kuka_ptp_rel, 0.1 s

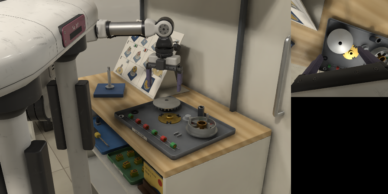R joints -6 107 85 99 72 92 107, 595 -358 107, -1 0 -100, -35 -94 0, 110. Torso joints 563. Base. Camera -541 -380 558, 91 8 -40, 8 -100 -1

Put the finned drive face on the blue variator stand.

PTP_REL {A1 0.26, A2 -0.06, A3 0.15, A4 -0.31, A5 0.09, A6 -0.03, A7 0.09}
